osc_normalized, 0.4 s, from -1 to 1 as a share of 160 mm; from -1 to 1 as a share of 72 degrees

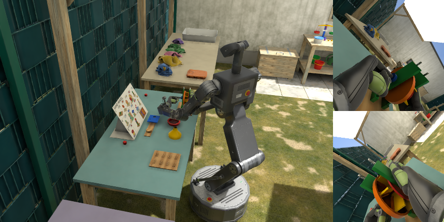R 519 53 126, 95 30 3, 30 -95 -2, 30, tips 55 104 74, 27 143 97, 4 153 102, -17 145 98, -40 123 85. L 526 89 111, -29 -96 4, -96 28 -6, 0, tips 21 -44 80, 17 -48 125, 6 -44 75, -10 -40 67, -22 -38 60. Base. Camera -1195 1392 1282, 71 -48 -52, -55 -84 2

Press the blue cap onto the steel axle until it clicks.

[0.007, 0.024, 0.016, 0.000, 0.000, 0.000, 0.39, 0.000, 0.000, 0.000, 0.000, 0.000, 0.000, 0.000, 0.000, 0.000, 0.000, 0.000, 0.000, 0.000, 0.000, 0.000, -0.030, -0.030, -0.008, 0.000, 0.000, 0.000, 1.00, 0.000, 0.000, 0.000, 0.000, 0.000, 0.000, 0.000, 0.000, 0.000, 0.000, 0.000, 0.000, 0.000, 0.000, 0.000, 0.000, 0.000, 0.000]
